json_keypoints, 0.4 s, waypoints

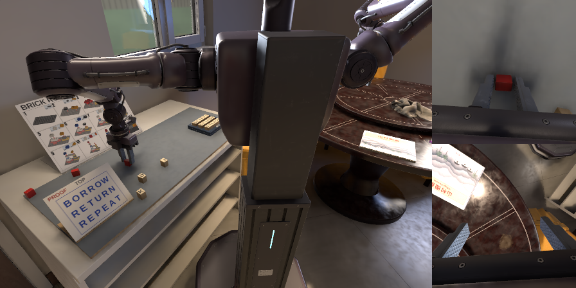R 399 -466 279, 0 0 -100, 0 100 0, 110. L 205 513 36, 0 0 -100, -38 -93 0, 31. Base. Camera -552 161 582, 84 -2 -53, -3 -100 -1
{"right": {"points": [398.8, -465.7, 399.3, 398.6, -530.5, 279.3, 398.6, -400.5, 279.4]}, "left": {"points": [204.9, 513.5, 156.5, 195.1, 489.5, 36.5, 214.5, 537.0, 36.4]}, "base": [0.0, 0.0, 0.000]}

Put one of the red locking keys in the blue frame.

{"right": {"points": [398.8, -465.9, 399.3, 398.6, -530.5, 279.2, 398.6, -400.5, 279.5]}, "left": {"points": [204.9, 513.2, 160.7, 201.0, 503.7, 40.7, 208.6, 522.2, 40.7]}, "base": [0.1, 0.0, 0.000]}
